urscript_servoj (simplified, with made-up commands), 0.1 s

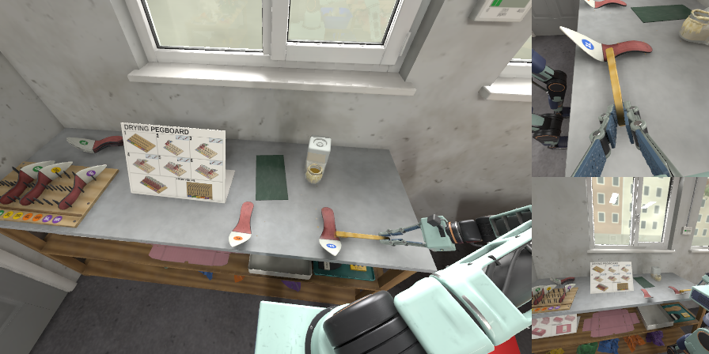R joints 62 67 10 84 26 65 9, 388 -251 33, 17 70 -69, 97 1 24, 13. Torso joints 410. Base. Head 6 49. Camera -2 142 763, 66 7 -75, 10 -99 0
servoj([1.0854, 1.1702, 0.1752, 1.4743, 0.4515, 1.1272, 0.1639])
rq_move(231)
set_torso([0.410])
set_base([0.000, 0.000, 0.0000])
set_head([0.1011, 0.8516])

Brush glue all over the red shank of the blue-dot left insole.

servoj([1.0755, 1.1418, 0.1876, 1.5512, 0.4670, 1.0735, 0.1557])
rq_move(238)
set_head([0.0982, 0.8502])
